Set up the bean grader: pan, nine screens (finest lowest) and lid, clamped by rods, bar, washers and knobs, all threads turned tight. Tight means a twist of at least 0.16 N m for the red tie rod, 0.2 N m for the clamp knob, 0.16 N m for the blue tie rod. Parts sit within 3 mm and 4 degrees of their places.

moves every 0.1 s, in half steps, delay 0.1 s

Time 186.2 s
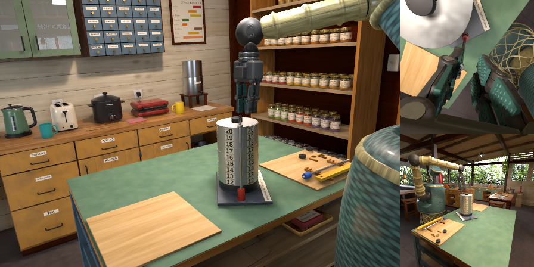C516 R535546487493600494570501429023e654474470

R578552541482506517500e609558547
R580552540482506517500e610564542
R577554539483506519500e610570536
R578554541483508519500e610576530
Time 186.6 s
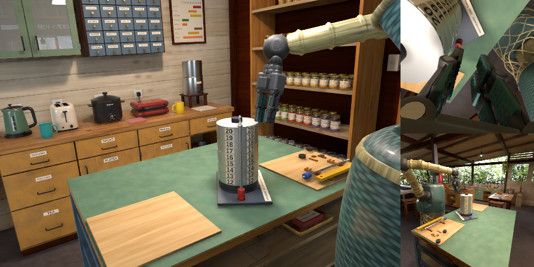C516 R552557495480596482567500425023e677486480

R578554541483508519500e606580525
R578552541485506518500e604584519
R577552539485506518500e599588512
R576554542485506518500e596590507
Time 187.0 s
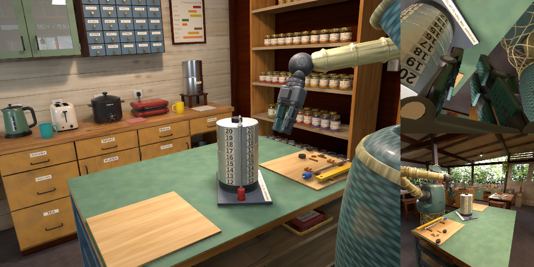C516 R569569504465589472563501422023e701504485

R576554542485506518500e591592500
R576552542485506518500e587592493
R576552542485506518500e583592488
R576554543487506517500e577590484
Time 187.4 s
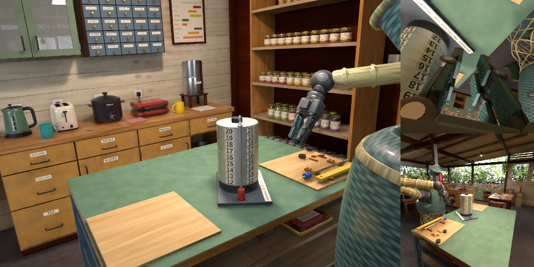C516 R586581513451579464559500419023e722524486

R576554543488506519500e571590480
R576554542488506519500e564586476
R576554542488506519500
R571554541487506517500
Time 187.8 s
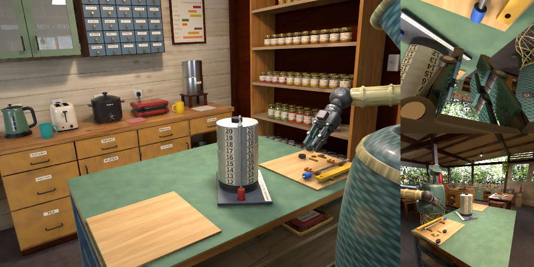C516 R603593523438567460555500416023e737544481

R566556538489506517500
R550554529492506513500
R527548516
R508532506
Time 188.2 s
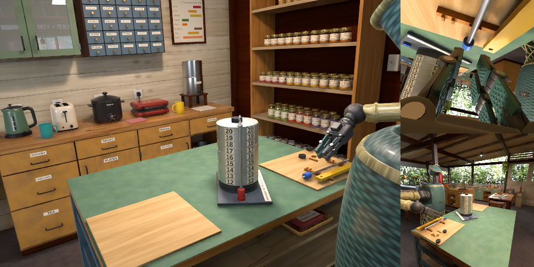C516 R617606530429556458551500414023e746557476

R500514500500500500500
R497502497
hold
hold
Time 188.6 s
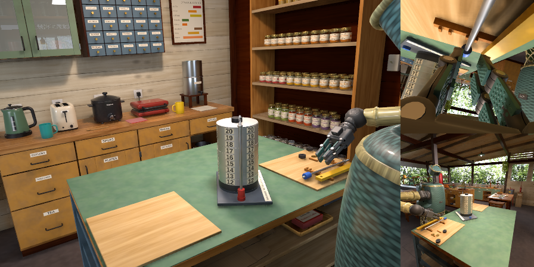C516 R617609530429556458551500414023e747559476

R496512501500498500500
R492524501
R492532503
R498536501
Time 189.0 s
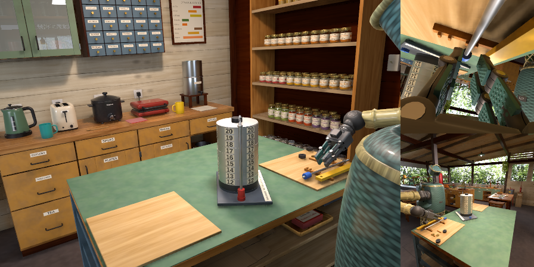C516 R616612531429556457552500415023e745559477

R500534500e498510505
R497526499e498510505
R497516499501500497500e499504503
hold
